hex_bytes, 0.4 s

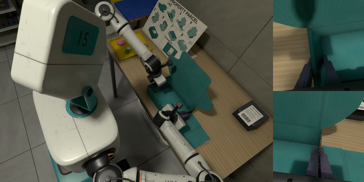R 318 862 395, 69 62 39, 49 0 -87, 3. L 176 857 570, 28 95 14, 48 -2 -87, 27. Base. Camera 891, 4 85 53, 100 -5 0

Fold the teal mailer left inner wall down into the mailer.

8057F8802800800800FFF7F27FC82D800800800F0E800800800
